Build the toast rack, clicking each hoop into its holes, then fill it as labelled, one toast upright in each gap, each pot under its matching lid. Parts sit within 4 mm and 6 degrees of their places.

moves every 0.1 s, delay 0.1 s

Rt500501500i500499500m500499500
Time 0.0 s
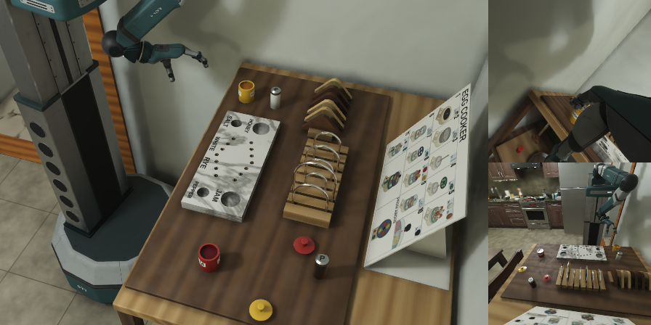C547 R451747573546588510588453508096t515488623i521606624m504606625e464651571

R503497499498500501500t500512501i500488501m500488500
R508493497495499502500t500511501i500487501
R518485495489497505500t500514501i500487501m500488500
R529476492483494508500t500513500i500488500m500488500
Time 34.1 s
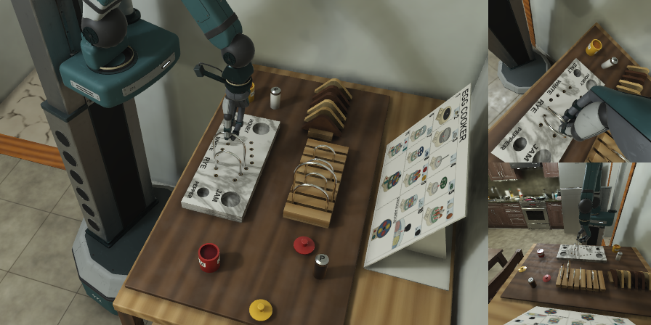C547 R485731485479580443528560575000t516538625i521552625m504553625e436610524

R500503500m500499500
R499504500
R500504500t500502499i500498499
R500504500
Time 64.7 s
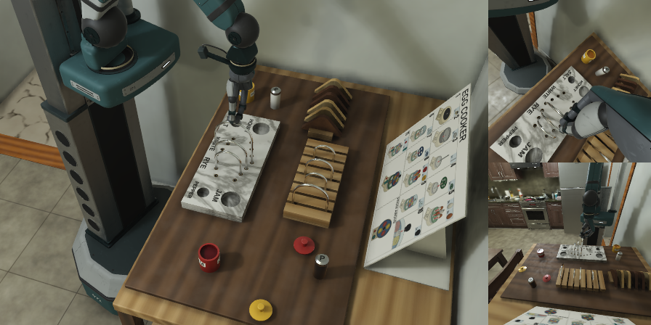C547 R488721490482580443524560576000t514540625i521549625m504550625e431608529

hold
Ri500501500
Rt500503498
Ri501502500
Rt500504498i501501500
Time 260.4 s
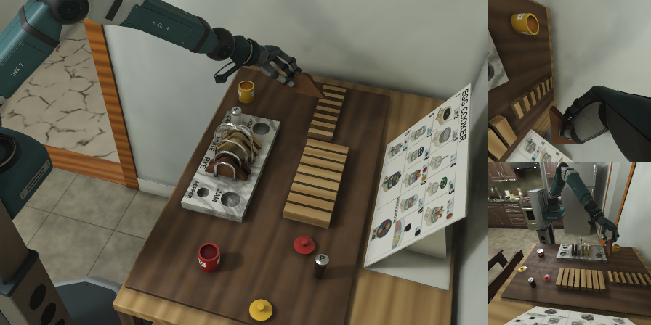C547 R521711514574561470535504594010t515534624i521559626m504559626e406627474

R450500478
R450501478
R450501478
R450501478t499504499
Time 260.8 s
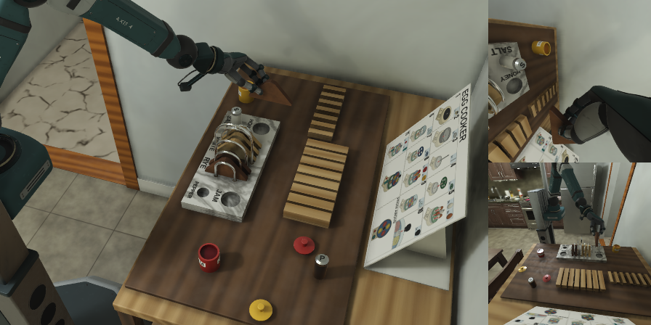C547 R499711506574561471534504594010t515534624i521559626m504559626e393615468

R450501478
R451503479500500500500
R453506480
R461508483
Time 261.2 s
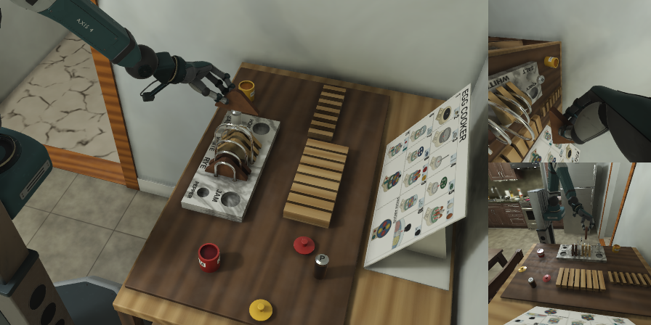C547 R478712497574560471534503594010t514534624i521559626m504559626e380608463

R470508486
R482508491
R491506495
hold
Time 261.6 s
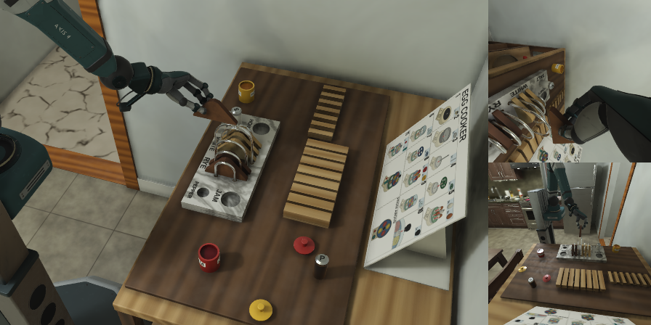C547 R469715493574560471534503594010t514534624i521559626m504559626e376607461

hold
hold
hold
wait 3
R499503500500499498500
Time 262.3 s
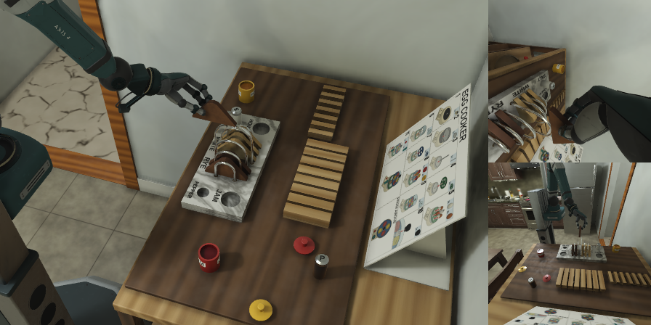C547 R469715493574561470535504594010t514534624i521559626m504559626e376607461

R498507500499499497500
R499514501499499497500t501504499
R499520501499499498500
R500526500
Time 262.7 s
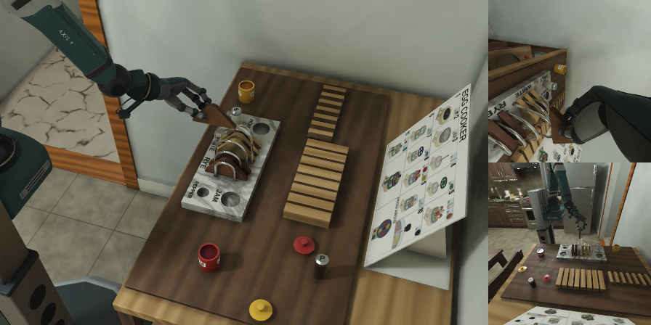C547 R469720493577557471533503594010t515534624i521559626m504559626e382609464

R500528500500500499500
R500529500
R499528500
R499528500
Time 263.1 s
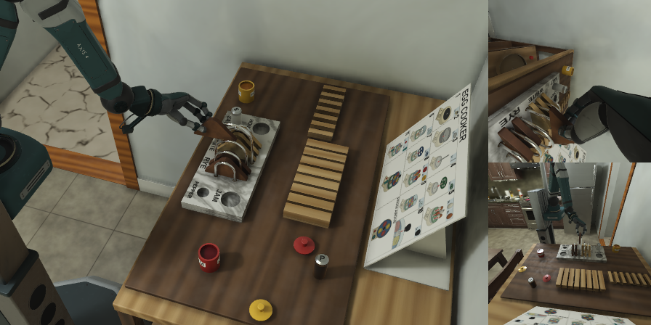C547 R469731493577557471533503594010t515534624i521559626m504559626e390614467

R500528500
R500528501
R500526500
R500520500
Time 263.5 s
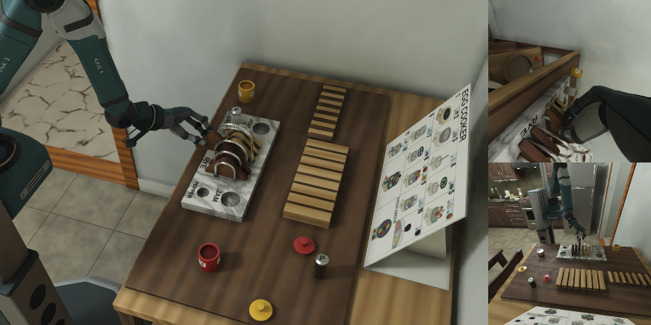C547 R469744493577557471533503594010t515534624i521559626m504559626e404624473

R500515500
R499510500
R500506501
R500503501
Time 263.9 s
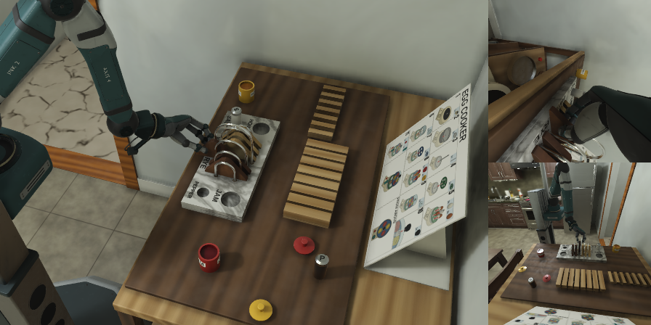C547 R469749493577557471533503594010t515534625i521559626m504559626e407627474

hold
hold
R499500500t500502500i500499500m500499500
R499499500t499500500i500499500m500500501
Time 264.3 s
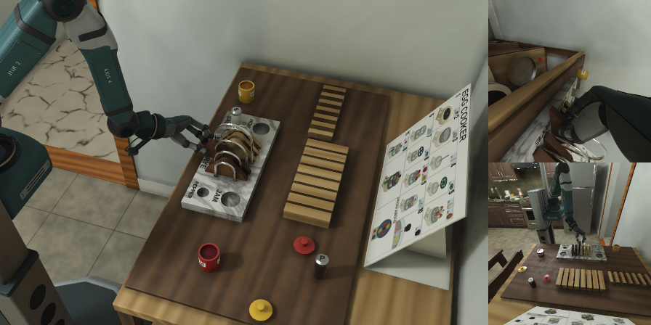C547 R469749493577557471533503594010t515534625i521559626m504559626e408628475

Rt500498500i500502500m500502500
Rt500496500i500504500m500504500
R498499500t500495500i500505500m500505499
R495496501501500500500t500497500i500505500
